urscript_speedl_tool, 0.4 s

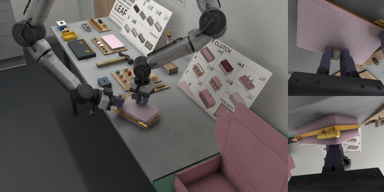R -98 799 1055, 87 42 24, -27 1 96, 0. L -3 798 1065, 0 100 0, -89 0 46, 23. Base. Camera 871, 0 59 81, 100 -1 0

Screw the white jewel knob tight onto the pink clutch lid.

speedl(in_tool([0.000, 0.000, 0.000, 0.00, 0.00, 0.00]), a=5) # right
rq_move(255) # right
speedl(in_tool([0.000, 0.000, 0.000, 0.00, 0.00, 0.01]), a=5) # left
rq_move(164) # left
set_base([0.000, 0.000, 0.000])
